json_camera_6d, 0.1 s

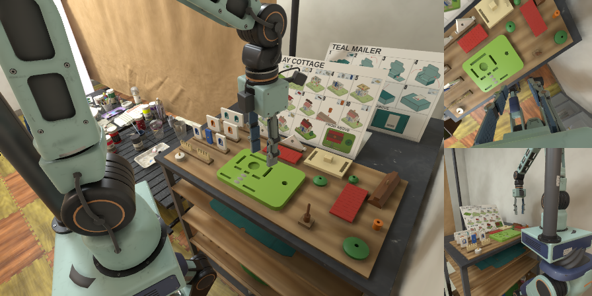R 100 7 597, 12 79 60, 48 49 -73, 54. Base. Camera 598, -11 -79 -61
{"arm": {"position": [0.100, 0.007, 0.597], "rotation": [0.867, -0.378, 0.325, 0.484, 0.486, -0.727], "gripper": 0.054}, "base": [0.000, 0.000, 0.000]}

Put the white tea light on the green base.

{"arm": {"position": [0.073, -0.017, 0.635], "rotation": [0.859, -0.384, 0.339, 0.500, 0.486, -0.717], "gripper": 0.054}, "base": [0.000, 0.000, 0.000]}
